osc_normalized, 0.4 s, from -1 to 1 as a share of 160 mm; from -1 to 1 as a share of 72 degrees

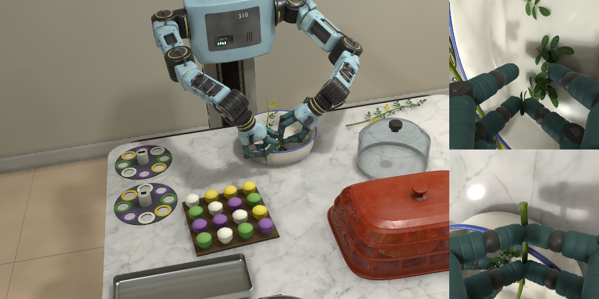R 608 -13 815, -9 41 -91, -20 -90 -38, 0, tips 19 -6 109, 19 6 109, -19 6 109, -19 -6 109. L 530 65 814, -18 -69 -70, 18 68 -71, 25, tips 18 29 131, 19 -12 131, -19 -10 132, -19 6 130. Base. Camera 1951 -304 1786, -82 10 -57, 18 98 -9

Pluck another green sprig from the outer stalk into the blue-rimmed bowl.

[0.000, 0.000, 0.000, 0.000, 0.000, 0.000, 0.99, 0.000, 0.000, 0.000, 0.000, 0.000, 0.000, 0.000, 0.000, 0.000, 0.000, 0.000, 0.000, -0.004, 0.000, -0.004, 0.000, 0.000, 0.000, 0.54, 0.000, 0.000, 0.000, 0.000, 0.000, 0.000, 0.000, -0.037, 0.010, 0.000, 0.036, 0.015, 0.000, 0.000, 0.000]
